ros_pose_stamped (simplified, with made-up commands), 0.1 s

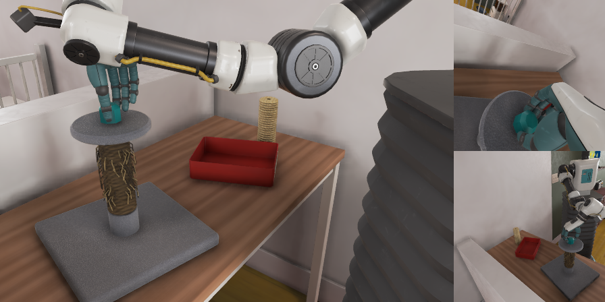R 586 -256 300, -1 0 -100, 5 -100 0, 30, tips 15 24 124, 21 70 125, 4 69 125, -12 63 122, -27 65 109. Base. Camera 455 419 536, -12 -89 -44, -99 12 1
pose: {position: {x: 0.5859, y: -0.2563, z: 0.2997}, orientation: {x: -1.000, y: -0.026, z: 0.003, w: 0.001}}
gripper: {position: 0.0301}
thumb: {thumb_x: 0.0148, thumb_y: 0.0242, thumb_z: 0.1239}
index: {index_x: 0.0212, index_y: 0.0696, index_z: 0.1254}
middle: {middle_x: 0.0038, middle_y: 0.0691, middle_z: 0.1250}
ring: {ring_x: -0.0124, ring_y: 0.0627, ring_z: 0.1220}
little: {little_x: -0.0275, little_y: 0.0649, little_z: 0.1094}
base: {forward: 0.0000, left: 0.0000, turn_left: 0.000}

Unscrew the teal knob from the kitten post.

pose: {position: {x: 0.5865, y: -0.2562, z: 0.3000}, orientation: {x: -0.966, y: -0.259, z: 0.003, w: 0.001}}
gripper: {position: 0.0149}
thumb: {thumb_x: 0.0168, thumb_y: 0.0452, thumb_z: 0.1179}
index: {index_x: 0.0202, index_y: 0.0539, index_z: 0.1215}
middle: {middle_x: 0.0038, middle_y: 0.0621, middle_z: 0.1230}
ring: {ring_x: -0.0124, ring_y: 0.0626, ring_z: 0.1220}
little: {little_x: -0.0274, little_y: 0.0649, little_z: 0.1094}
base: {forward: 0.0002, left: 0.0000, turn_left: 0.000}
